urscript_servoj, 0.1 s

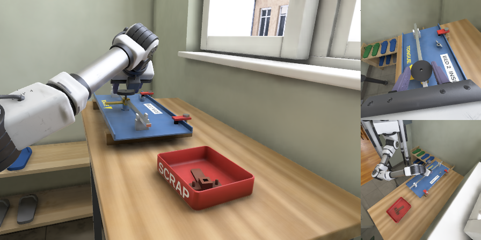R joints 42 72 -70 108 -64 79 -47, 653 226 67, -28 73 -62, 93 36 0, 53. Torso joints 541. Camera 789 -559 213, 4 96 -29, 100 -3 5
servoj([0.7314, 1.2544, -1.2207, 1.8788, -1.1176, 1.3750, -0.8165])
rq_move(132)
set_torso([0.541])

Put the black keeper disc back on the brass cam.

servoj([0.7332, 1.2502, -1.2249, 1.8798, -1.1217, 1.3736, -0.8193])
rq_move(155)
